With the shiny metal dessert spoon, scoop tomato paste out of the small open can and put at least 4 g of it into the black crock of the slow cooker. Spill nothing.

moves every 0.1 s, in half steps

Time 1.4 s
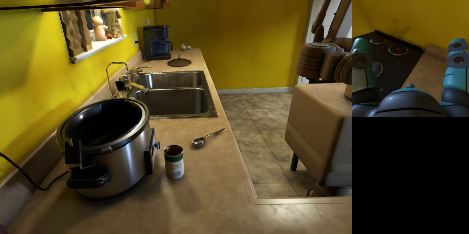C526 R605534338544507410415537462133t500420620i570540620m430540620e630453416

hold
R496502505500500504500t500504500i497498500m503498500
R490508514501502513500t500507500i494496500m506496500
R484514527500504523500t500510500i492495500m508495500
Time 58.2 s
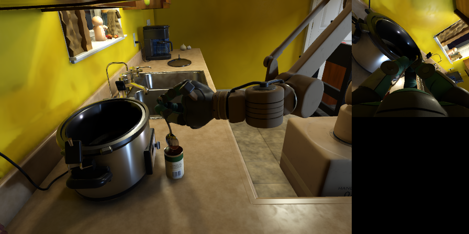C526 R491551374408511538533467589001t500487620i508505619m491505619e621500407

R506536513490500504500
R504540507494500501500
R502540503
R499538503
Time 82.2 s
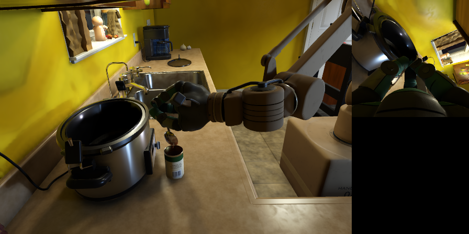C526 R489548368409513540530453583000t500487620i508505619m492505619e620503404

R517502539469500515500
R514514534472500512500
R512522528476500510500
R509532518483500506500
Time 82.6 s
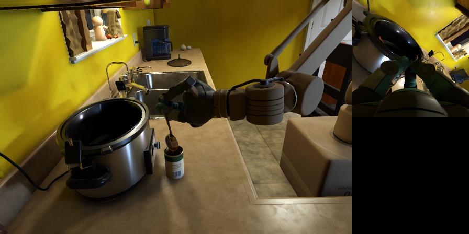C526 R492550375408512538534474591000t500487620i508505619m492505619e622499408

R505536511490500504500
R501540506
R500540504498500501500
R501538502
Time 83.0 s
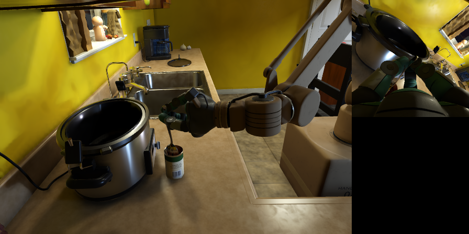C526 R492558377408512537534479592000t500487620i508505619m492505619e620501407

R500534500
R501532497502500499500
R499530494505500497500
R496524490510500494500
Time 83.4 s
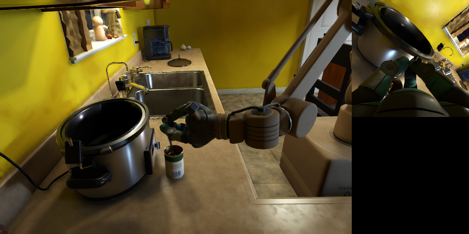C526 R492565376408512537534478591000t500487620i508505619m492505619e617504405

R493516485518500491500
R492512484521500489500
R491510482524500490500
R490508480524500490500
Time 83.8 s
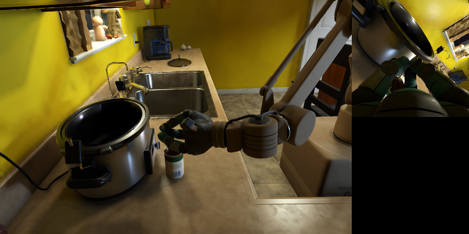C526 R491569373409513539532463587000t500487620i508505619m492505619e615507402

R492506479524500490500
R492502479524500490500
R492498479524500490500
R491496478524500490500
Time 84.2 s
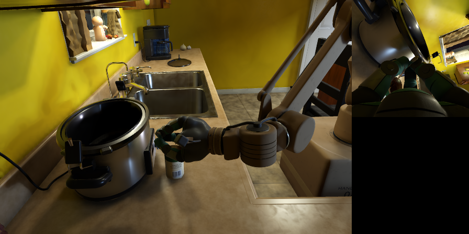C526 R489569369410513541528446579000t500487620i508505619m492505619e613511399

R490494476524500490500
R490492473526500489500
R489494471526500489500
R489494471527500490500
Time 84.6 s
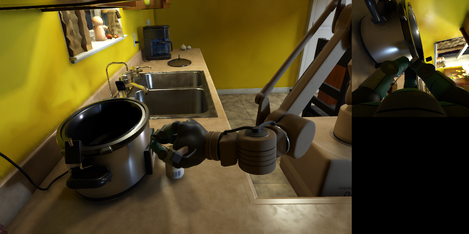C526 R486568363411513543523431568000t500487620i508505619m492505619e611514396

R488494472529500489500
R487494471530500488500
R487494468531500485500
R487492468531500485500
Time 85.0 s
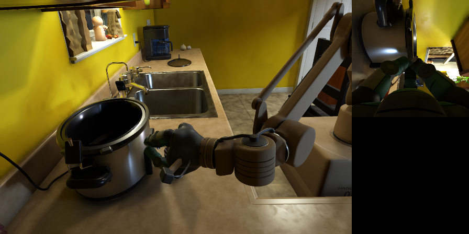C526 R484567357412511546517416552000t500487620i508505619m492505619e609519392

R488490470532500487500
R490492476527500490500
R492494484521500492500
R496496493
